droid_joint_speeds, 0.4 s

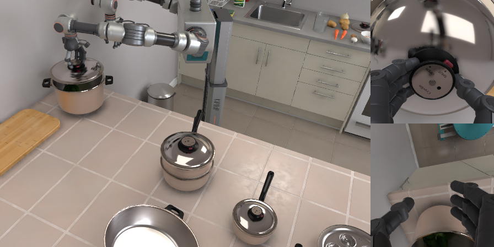R joints 105 13 -93 79 -78 92 104, 539 2 269, 3 0 -100, -79 62 -2, 55, tips 0 -37 145, 23 36 146, 0 36 147, -23 36 146. L joints 112 26 -118 46 -63 92 78, 706 279 292, 0 0 -100, 45 89 0, 56, tips 0 39 145, 23 -28 146, 0 -35 147, -23 -29 146. Torso joints 777. Base. Camera 351 1894 1182, -11 -77 -63, -99 11 5

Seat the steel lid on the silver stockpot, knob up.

[0.00, -0.01, 0.00, -0.02, 0.00, 0.00, -0.01, 0.56, 0.000, 0.000, 0.000, 0.000, 0.000, 0.000, 0.000, 0.000, 0.000, 0.000, 0.000, 0.000, -0.07, -0.03, 0.01, -0.02, -0.01, -0.06, -0.01, 0.68, 0.000, 0.000, 0.000, 0.000, 0.000, 0.000, 0.000, 0.000, 0.000, 0.000, 0.000, 0.000, 0.000, 0.000, 0.000, 0.000]
